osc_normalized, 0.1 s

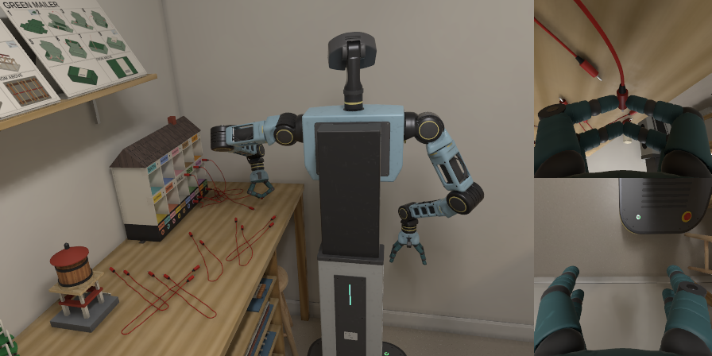R 265 -199 658, 0 0 -100, 0 100 0, 112, tips 19 -66 131, 19 66 131, -19 66 131, -19 -66 131. L 291 429 894, -38 -18 -91, 41 -91 1, 6, tips 19 10 109, 19 -12 109, -19 -6 108, -19 6 108. Base. Camera -1376 -122 1681, 89 28 -36, 27 -96 -8

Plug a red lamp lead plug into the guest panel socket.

[0.000, 0.000, 0.000, 0.000, 0.000, 0.000, -1.00, 0.000, 0.000, 0.000, 0.000, 0.000, 0.000, 0.000, 0.000, 0.000, 0.000, 0.000, 0.000, 0.026, 0.001, 0.008, 0.005, -0.001, -0.117, 1.00, 0.000, 0.000, 0.000, 0.000, 0.000, 0.000, 0.000, 0.000, 0.000, 0.000, 0.000, 0.000, 0.000, 0.000, 0.000]
